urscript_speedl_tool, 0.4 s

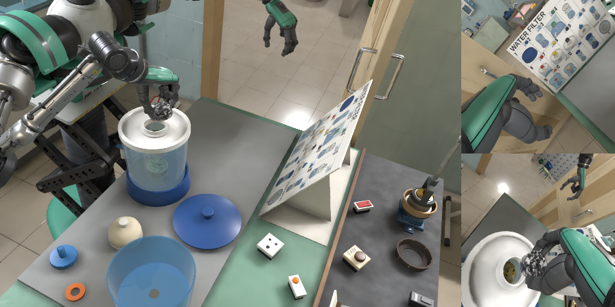R -120 534 734, 17 98 -2, 54 -7 84, 42, tips 15 18 125, 24 75 125, 6 75 125, -10 43 56, -22 41 51. L 191 535 1100, 0 100 0, -76 0 65, 54, tips 15 -12 124, 24 -81 125, 6 -81 125, -10 -40 66, -21 -39 60. Base. Camera 800, 6 67 74, 100 -9 0

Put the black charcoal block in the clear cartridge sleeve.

speedl(in_tool([-0.001, 0.004, 0.023, -0.01, -0.05, 0.00]), a=5) # right
rq_move(182) # right
set_thumb([0.000, 0.000, 0.000]) # right
set_index([0.000, 0.000, 0.000]) # right
set_middle([0.000, 0.000, 0.000]) # right
set_ring([0.000, 0.000, 0.000]) # right
set_little([0.000, 0.000, 0.000]) # right
speedl(in_tool([0.000, 0.000, 0.000, 0.00, 0.00, 0.00]), a=5) # left
rq_move(113) # left
set_thumb([0.000, 0.000, 0.000]) # left
set_index([0.000, 0.000, 0.000]) # left
set_middle([0.000, 0.000, 0.000]) # left
set_ring([0.000, 0.000, 0.000]) # left
set_little([0.000, 0.000, 0.000]) # left
set_base([0.000, 0.000, 0.000])
